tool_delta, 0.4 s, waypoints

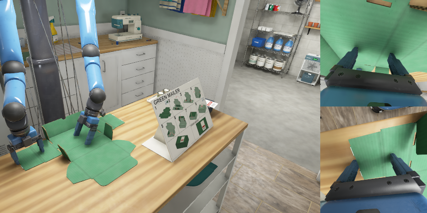R -517 696 753, 4 100 4, 65 -6 76, 94. L -330 691 890, -30 89 -35, 75 0 -66, 88. Base. Camera 711, 4 48 88, 100 -8 0

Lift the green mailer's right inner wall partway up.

R499504495498489500499 L508497516500501501501 B500500500
